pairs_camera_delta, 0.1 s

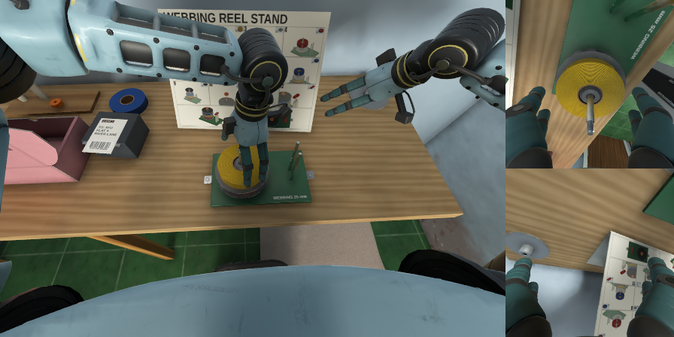R 253 -176 508, -19 0 98, -93 32 -18, 112, tips 19 -82 121, 19 83 121, -19 83 121, -19 -82 121. L -23 -30 472, -15 55 82, 42 79 -45, 112, tips 18 66 130, 19 -69 129, -19 -68 130, -19 67 130. Base. Camera 1305, 0 -50 -87

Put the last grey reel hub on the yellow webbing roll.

R: position x=+14 y=-9 z=+9 rotation rx=+0.9 ry=+0.7 rz=+1.3 thumb thumb_x=+0 thumb_y=+9 thumb_z=+5 index index_x=+0 index_y=-10 index_z=+6 middle middle_x=+0 middle_y=-9 middle_z=+5 ring ring_x=+0 ring_y=+10 ring_z=+6 | L: position x=-12 y=-43 z=-47 rotation rx=-0.1 ry=+0.0 rz=+0.0 grip=-12 thumb thumb_x=+0 thumb_y=-11 thumb_z=+1 index index_x=+0 index_y=+10 index_z=+2 middle middle_x=+0 middle_y=+10 middle_z=+1 ring ring_x=+0 ring_y=-11 ring_z=+1 | base forward=+0 left=+0 turn_left=+0.0
